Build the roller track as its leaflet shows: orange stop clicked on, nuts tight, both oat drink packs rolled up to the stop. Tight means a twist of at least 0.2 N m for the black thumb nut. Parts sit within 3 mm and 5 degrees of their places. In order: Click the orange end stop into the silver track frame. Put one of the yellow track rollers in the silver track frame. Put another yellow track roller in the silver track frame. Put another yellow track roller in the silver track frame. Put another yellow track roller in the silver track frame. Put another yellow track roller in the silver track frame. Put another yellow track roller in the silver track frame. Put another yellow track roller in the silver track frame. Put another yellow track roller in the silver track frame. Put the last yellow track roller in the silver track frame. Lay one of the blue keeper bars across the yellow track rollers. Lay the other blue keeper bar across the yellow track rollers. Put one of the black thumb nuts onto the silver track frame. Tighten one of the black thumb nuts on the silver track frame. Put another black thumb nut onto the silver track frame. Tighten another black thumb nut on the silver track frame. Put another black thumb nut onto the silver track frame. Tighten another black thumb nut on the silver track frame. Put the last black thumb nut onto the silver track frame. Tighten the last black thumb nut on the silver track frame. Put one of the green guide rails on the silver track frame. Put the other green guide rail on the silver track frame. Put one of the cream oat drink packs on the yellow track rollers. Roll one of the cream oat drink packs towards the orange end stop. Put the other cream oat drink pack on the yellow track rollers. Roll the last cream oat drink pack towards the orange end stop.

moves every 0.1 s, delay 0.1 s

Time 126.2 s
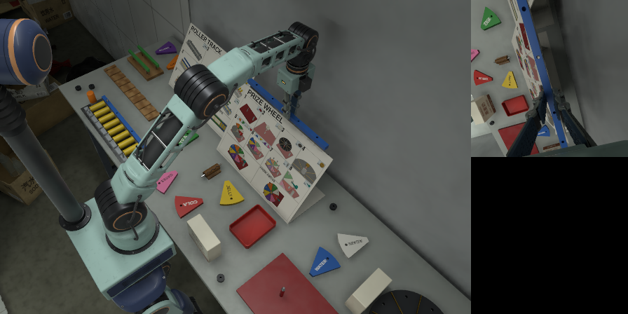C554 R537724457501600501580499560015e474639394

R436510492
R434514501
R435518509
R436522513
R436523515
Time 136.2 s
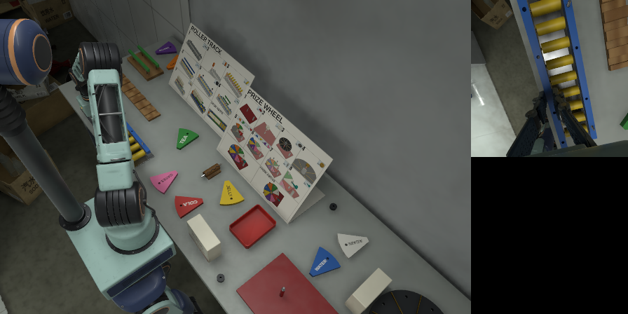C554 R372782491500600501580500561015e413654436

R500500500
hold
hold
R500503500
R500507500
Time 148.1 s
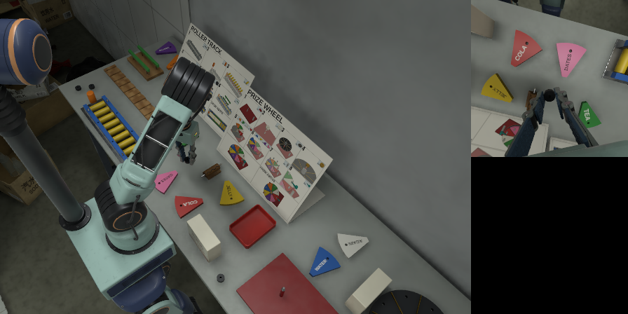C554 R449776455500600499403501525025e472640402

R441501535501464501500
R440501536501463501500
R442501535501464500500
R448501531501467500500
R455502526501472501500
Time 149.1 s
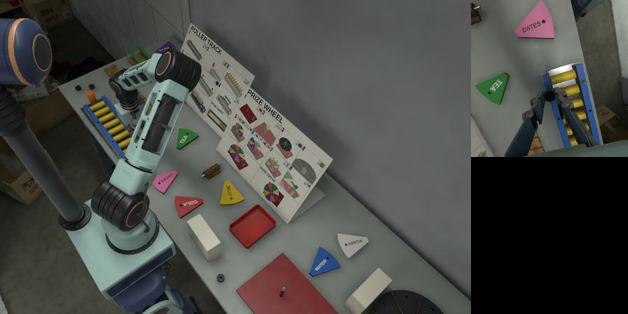C554 R409782479500600500418500442025e462659432

hold
R500504500
R500508500
R500510500
R500508501e501507504
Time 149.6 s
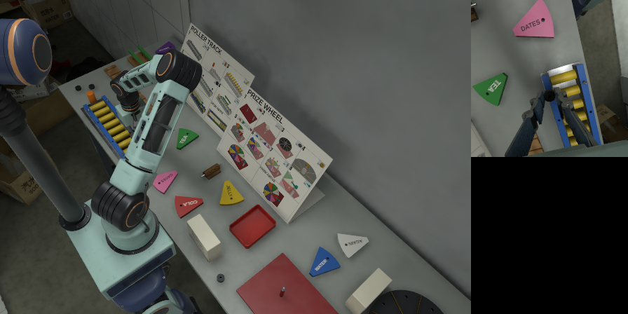C554 R409783479500600500418500442025e462660432

R500509501
R501508500
hold
hold
R501500499500525499500
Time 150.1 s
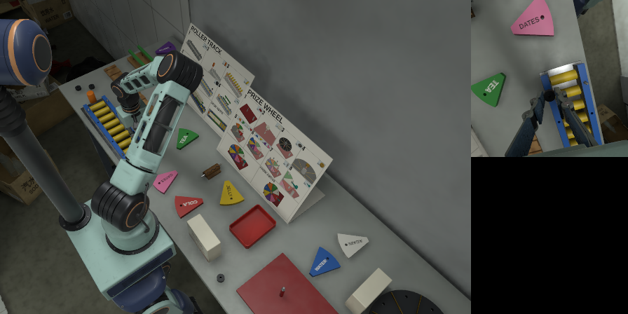C554 R408785479499600500418500442025e462662433

R501500499500550500500
R501500499500559500500
R501500499500561500500
R501500499500561500500
R501500499500560500500
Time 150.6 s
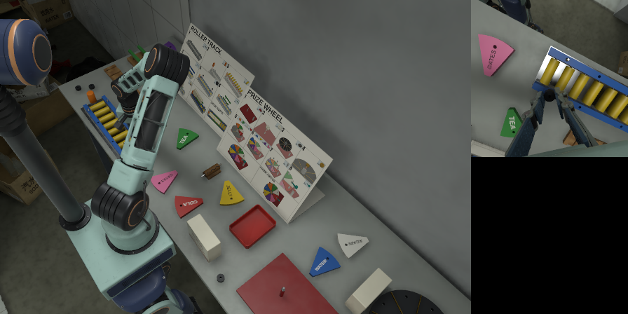C554 R408785479499600500408500540025e453654432

R501500499501560500500
R500501500501560500500
R500501500500561500500
R500501500500560500500
R501501500501560500500
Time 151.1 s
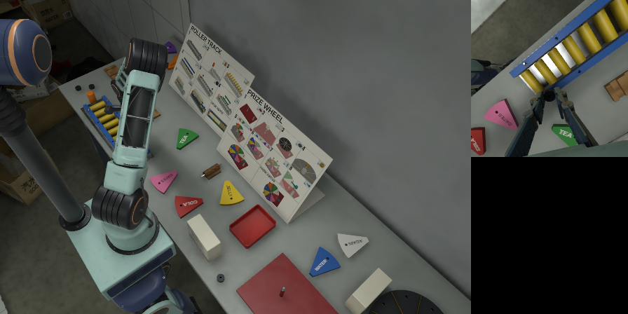C554 R408786479500600500496500600025e441649431

R501501500501560500500
R501501501501560500500
R501501501501560500500
R501501501500559500500
R501501501500560500500
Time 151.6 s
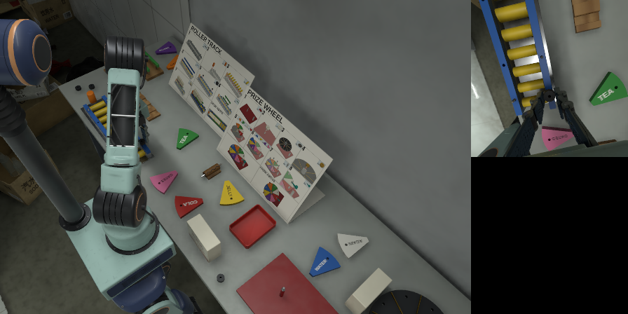C554 R409786479500600500588501547025e430645429

R501501501501560500500
R502501501501560500500
R502501501500559500500
R502501501500561500500
R502501501500561500500
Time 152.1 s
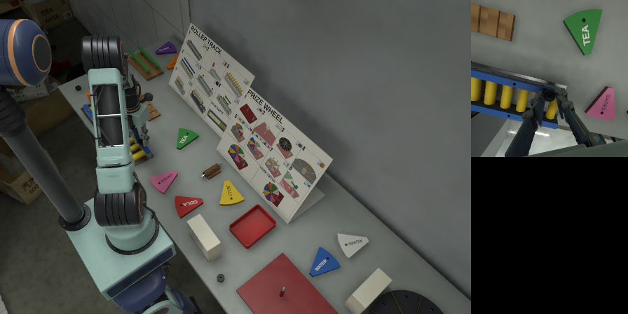C554 R409786479500600500581500441025e418644428

R502501501500559500500
R502501500501560500500
R502501500501561500500
R503501500500560500500
R502501500500559500500
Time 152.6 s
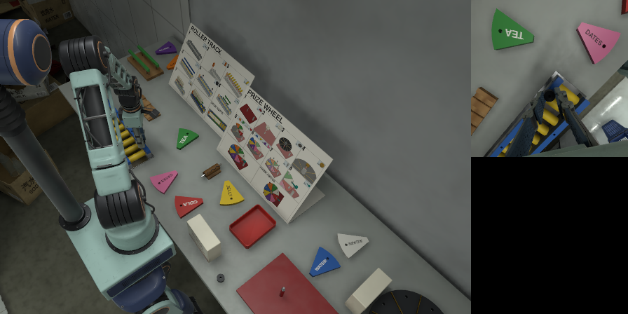C554 R409786479499600500483500401025e407644426

R502501500500561499500
R502501500499559499500
R502501499499559500500
R502501499499556500500
R502500500499535500500
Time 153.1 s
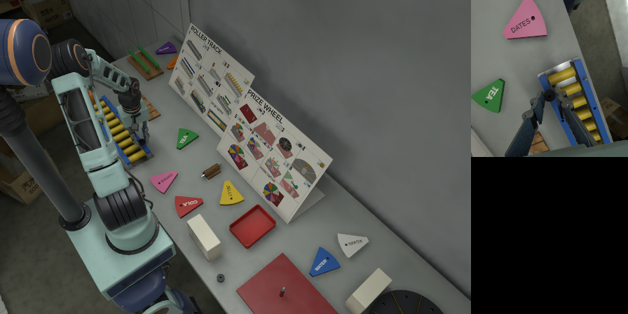C554 R409786479500600501405500470025e396647424

hold
hold
hold
R502500499500498500510
R501500499500492500509
R502500499499472499500
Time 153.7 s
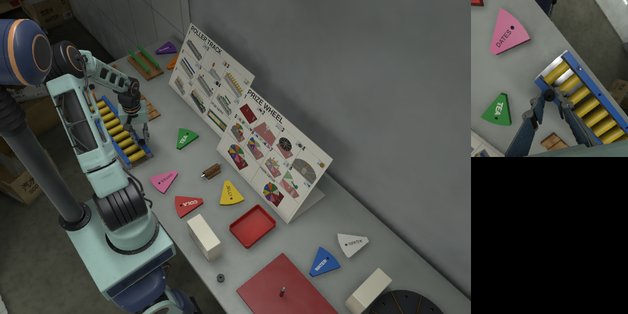C554 R409786479500600501402500479028e395647424

R500500500500451499500
R500500501500442500500
R500499500500441500500
R500499501500441500500
R500500500500441500500
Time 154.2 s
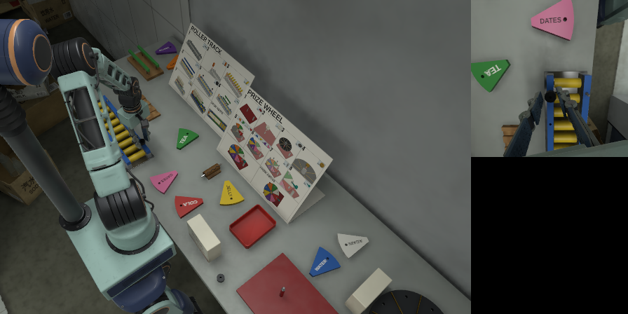C554 R410786479500600500459500409034e405645426

R500500501500442500500
R500500501500442500500
R500500501500440500500
R500500500500440500500
R499500500500441500500
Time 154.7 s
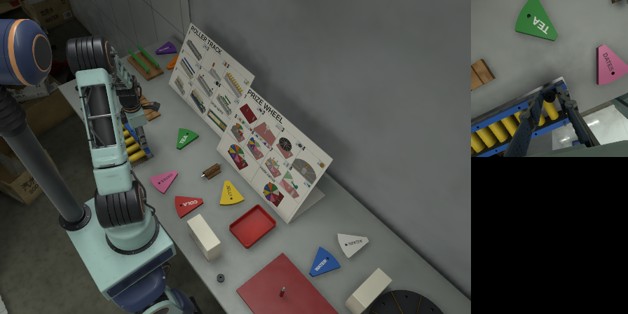C554 R409786479500600500563500422034e416644427

R499500500500440500500
R500500500499442499500
R500500500499442499500
R499501500500441500500
R500501500500442500500
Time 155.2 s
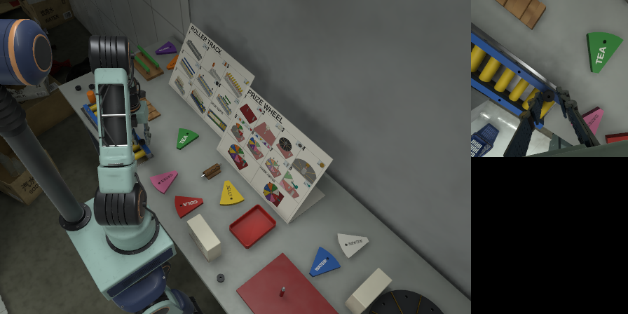C554 R409786479500600500597500523034e427645429

R500500499500441500500
R499499499499440500500
R499500499499441500500
R500500500500441500500
R500500500500441500500
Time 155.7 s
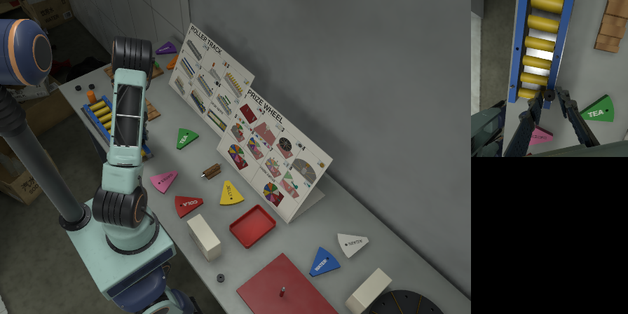C554 R409786479500600500523500597034e439648430

R500500499500440499500
R500500500500441500500
R500500499499441500500
R501500499499441500500
R500501500500441500500
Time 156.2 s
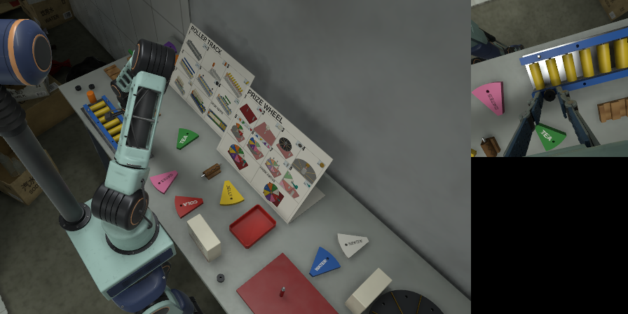C554 R409785479500600500423500564034e451653432

R500501500500441500500
R501500499500441499500
R501500500500442499500
R500500500499446500483
R500500500499467500500
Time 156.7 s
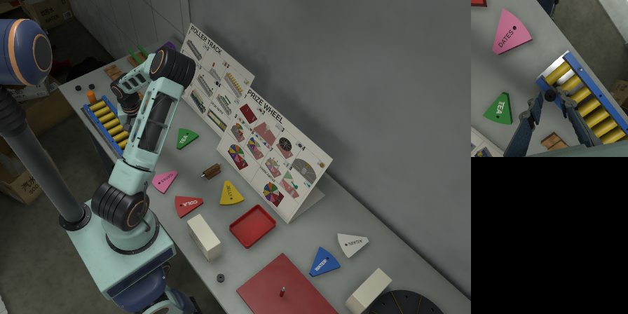C554 R409785479500600500408500460034e461660433

R500501500500495500500
R500500500500526500500e495496500
R500500500500548500500
R500500500501558500500
R500500501501560500490
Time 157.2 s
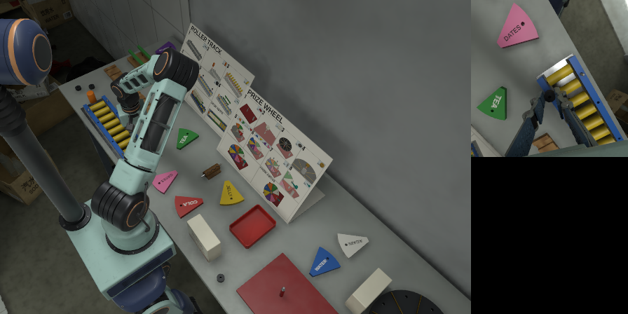C554 R408785479500600500401500488024e457657433

R501500501501559500500
R501500501501560500500
R501500501501560500500
R501500501500561500500
R501500501500559500500
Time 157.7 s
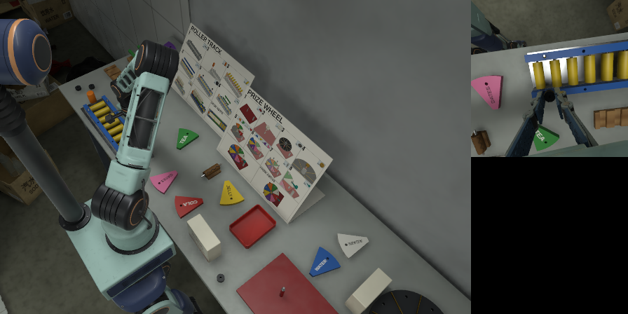C554 R408785479500600500447500585023e446651432

R502500501501558500500
R502501501501558499500
R502501501500559499500
R502501500500559500500
R502501500500560500500
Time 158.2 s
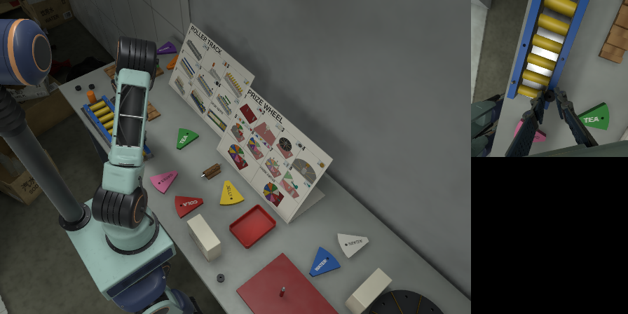C554 R408786479499600500551500586023e435646430

R502501500500560500500
R502501500500559500500
R502501500500559500500
R502501500500559500500
R502501500500560500500
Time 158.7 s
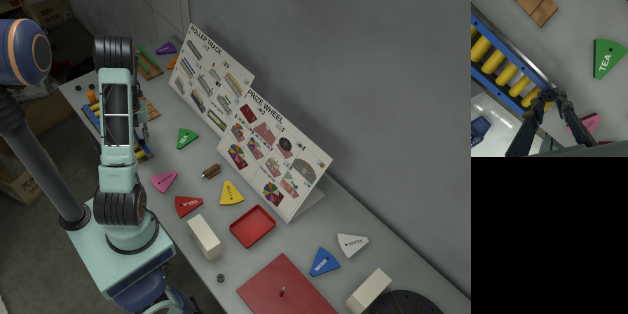C554 R409786479500600500600500492023e423644429

R502501500500560500500
R501501499500558500500
R501501499500560500500
R501501499500559500500
R501501499500560500500
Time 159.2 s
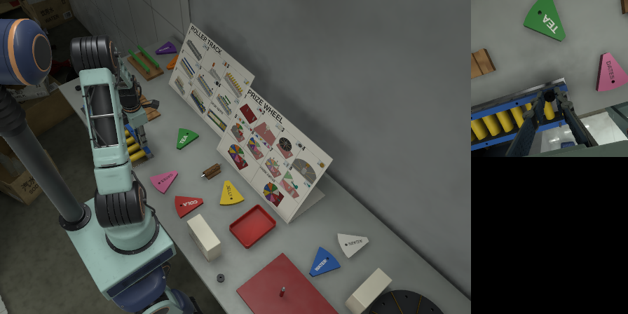C554 R409786479500600500537500407023e412644427

R501501499500559500500
R501501500500558500500
R500501500500559500500
R500501500499560500500
R500501500499560500500
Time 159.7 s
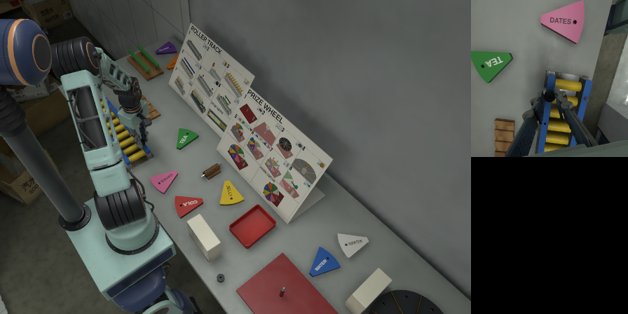C554 R409786479500600500432500426023e400646425

R500501500500554500500
R501500500500535500500
hold
R501500501
hold
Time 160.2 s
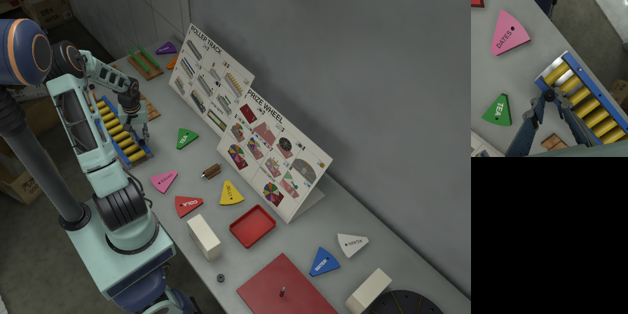C554 R409786479500600500402500482023e394647424

R501500501500499500511
R501500501500498500500
R500501500500492500500
R500501499500472500500
R500500500500452500500
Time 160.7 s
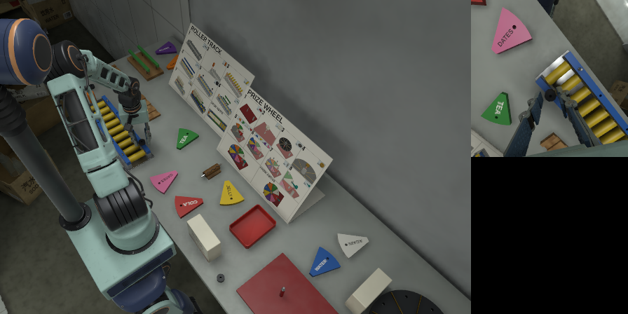C554 R409786479500600500404500472034e396647425

R501499500500442500500
R500500500500441500500
R500500500500441500500
R500500501500441500500
R500500501500441500500
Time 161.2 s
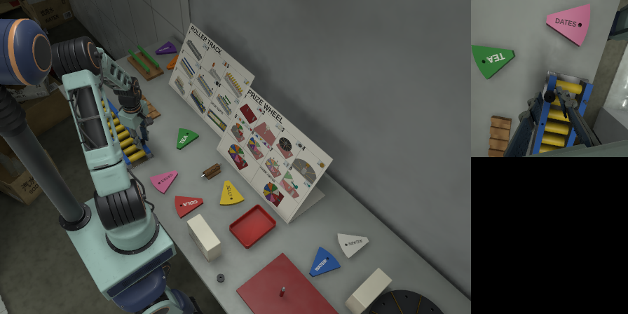C554 R410786479500600500479500402034e408644426

R500500501500440500500
R500500501500441500500
R500500500500441500500
R499500500500441500500
R499500500500441500500
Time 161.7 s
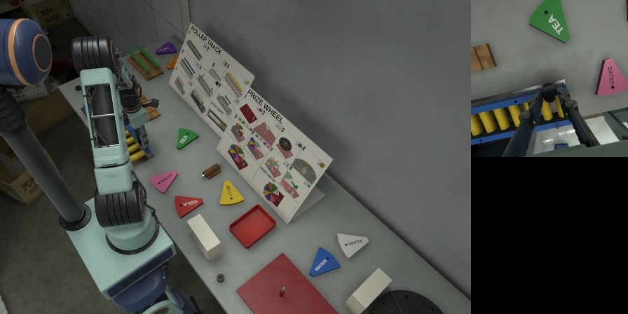C554 R409786479500600500578500438034e419644428

R500500500500441500500
R500500500500442500500
R500500500499441499500
R499500500499441499500
R499500500500441500500
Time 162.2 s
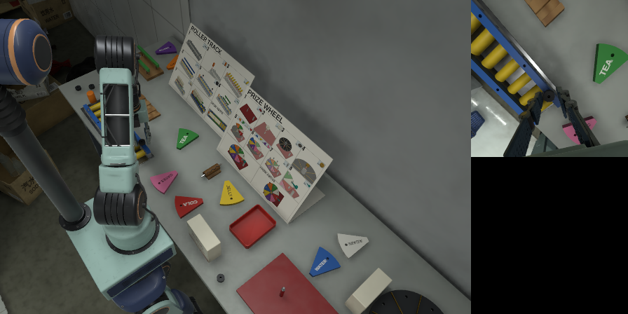C554 R409786479501600500590500543034e430645430

R500500499500441500500
R500500499500441500500
R500500499499442500500
R500500499499441500500
R500501500500440500500
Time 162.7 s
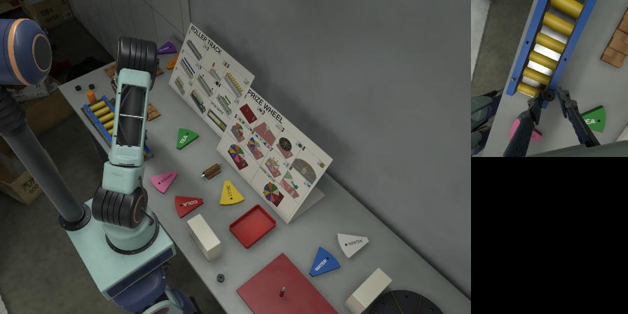C554 R409786479500600500501500600034e442649431

R500500500500442500500
R500500499499440499500
R500500499500441499500
R501501500500440500500
R501500500499442500500
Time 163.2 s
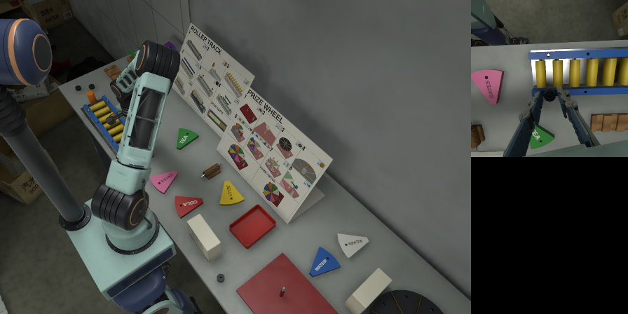C554 R408786479500600500411500546034e453655432

R501500500499441500500
R500500500499441500500
R500500500500445500483
R500500500500467500500
R500501500500494500500
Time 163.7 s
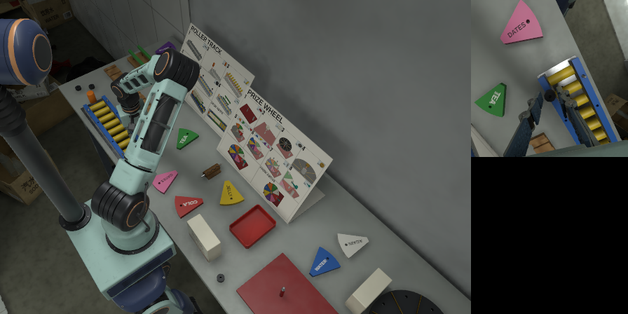C554 R409785479500600500416500446029e462661433

R501500500500526500500e495496500
R501501500500549500500
R500501500501559500500
R500501500501561500490
R501501500500559500500
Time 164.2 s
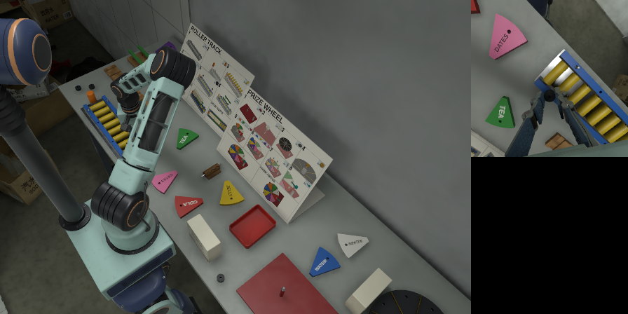C554 R408786479500600500401500510025e455656433

R501501500500560500500
R501501500501559500500
R501501501501559500500
R501501501501559500500
R501501501501560500500
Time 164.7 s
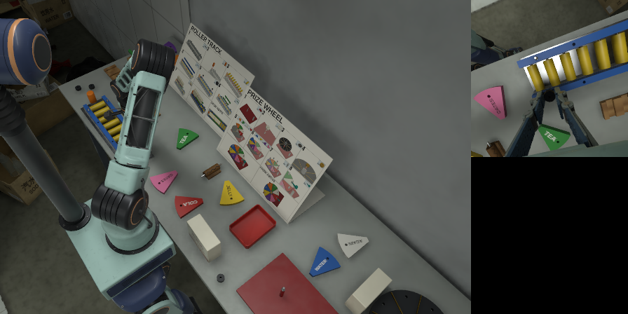C554 R408786479500600500465500594025e444650432

R502501501501560500500
R502501500501560500500
R502501500501560500500
R502501500501560500500
R502501500500560499500
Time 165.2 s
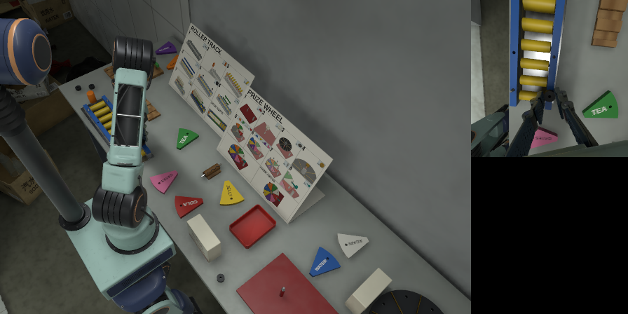C554 R408786479499600500569501572025e433646430

R502501500500559499500
R502501500500559499500
R502501500500560500500
R502501500500559500500
R502501500500560500500
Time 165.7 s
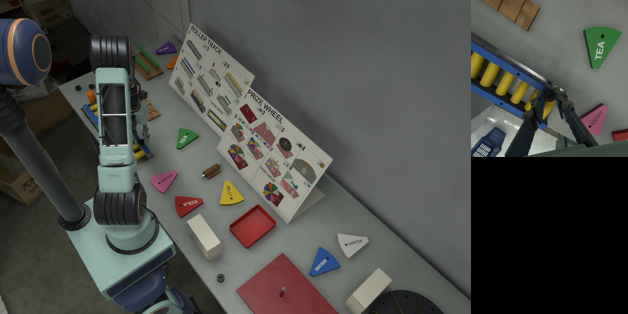C554 R409786479500600500595500470025e421644428

R501501500500559500500
R501501499500559500500
R501501499500560500500
R501501499500559500500
R501501499500559500500
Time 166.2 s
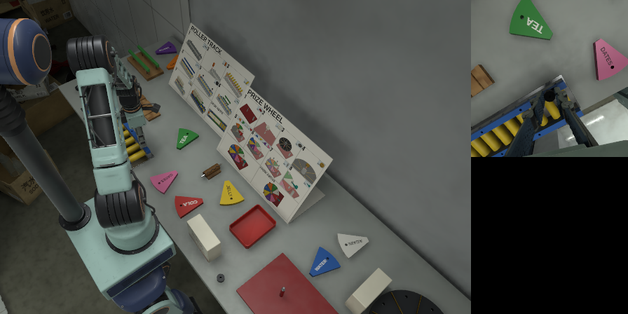C554 R409786479500600500515500401025e410644427

R501501499500560500500
R501501500500559500500
R500501500499559500500
R500501500499558500500
R500501500499556500500
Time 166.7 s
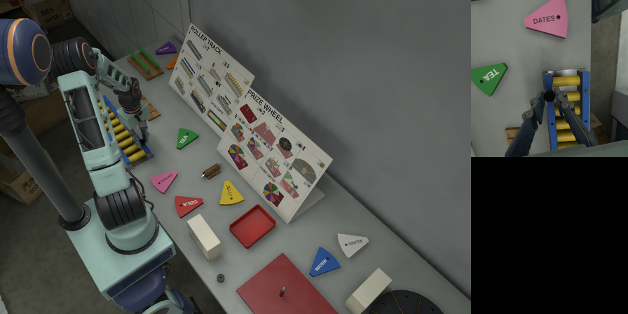C554 R409786479500600500418500443025e398646425

R501501500499534500500
R501501500499512500500
R501501500500502500500
hold
hold
